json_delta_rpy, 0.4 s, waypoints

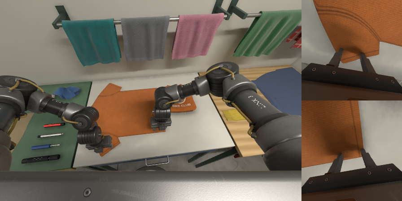R 405 -55 865, 0 0 -100, 13 -99 0, 54. L 294 254 864, 1 0 -100, 13 -99 0, 52. Base. Head 0 54. Camera 122 0 1558, 58 0 -81, 0 -100 0

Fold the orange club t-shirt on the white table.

{"right": {"position": {"x": -0.6, "y": 0.4, "z": -2.4}, "rotation": {"roll": 0.1, "pitch": 0.1, "yaw": 0.0}, "grip": 0.40}, "left": {"position": {"x": 0.4, "y": 0.3, "z": -2.3}, "rotation": {"roll": 0.0, "pitch": 0.1, "yaw": 0.0}}, "base": {"forward": -0.1, "left": 0.0, "turn_left": 0.0}, "head": {"pan": 0.5, "tilt": -0.3}}
